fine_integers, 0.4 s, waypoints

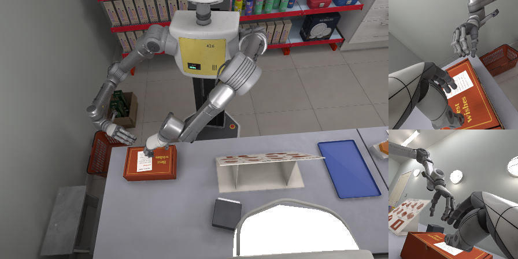R 491 -322 939, 18 85 -49, 47 36 81, 20, tips 16 32 134, 25 69 136, 6 69 135, -12 69 131. L 540 -164 962, -5 3 -100, -36 93 5, 55, tips 13 -15 134, 25 -86 135, 6 -86 135, -11 -87 131. Base. Camera 952 155 1886, -50 -15 -85, -17 98 -7
49055,-32213,93911,-7906,-25117,-15376,2013,1555,3239,13431,2472,6860,13579,611,6883,13521,-1191,6923,13129,54032,-16369,96239,5683,-30480,-631,5454,1280,-1538,13405,2523,-8587,13546,600,-8635,13502,-1148,-8684,13149,0,0,0

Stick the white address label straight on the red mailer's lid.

49031,-32252,93891,-7909,-25117,-15371,2050,1559,3213,13365,2470,6867,13578,609,6878,13518,-1188,6929,13126,54493,-13653,97726,6284,-30801,-34,5451,1306,-1601,13409,2525,-8571,13545,604,-8645,13497,-1152,-8678,13153,-5,-8,-3
